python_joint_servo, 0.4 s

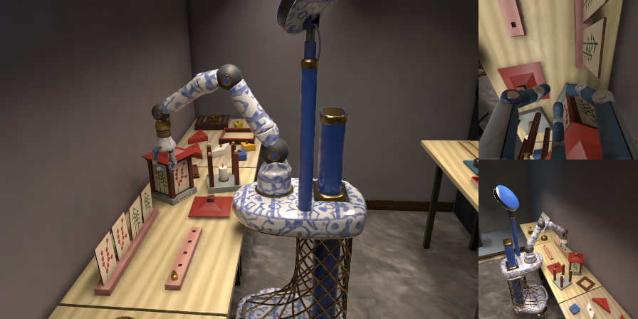R joints -1 24 -7 99 3 58 30, 517 -37 235, -1 0 -100, 80 -60 0, 29, tips 0 -23 146, 19 11 146, -19 11 146. Torso joints 577. Base. Camera 6 1474 920, 12 -91 -39, -99 -12 -3
arm.servo_j([-0.016, 0.415, -0.120, 1.731, 0.053, 1.004, 0.516])
arm.gripper.move(0.029)
arm.move_thumb(0.000, -0.023, 0.146)
arm.move_index(0.019, 0.011, 0.146)
arm.move_middle(-0.019, 0.011, 0.146)
torso.move(0.577)
base.move(0.000, 0.000, 0.000)

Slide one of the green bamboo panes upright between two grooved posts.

arm.servo_j([-0.009, 0.534, -0.044, 1.546, 0.026, 1.066, 0.294])
arm.gripper.move(0.030)
arm.move_thumb(0.000, -0.023, 0.147)
arm.move_index(0.019, 0.012, 0.146)
arm.move_middle(-0.020, 0.011, 0.146)
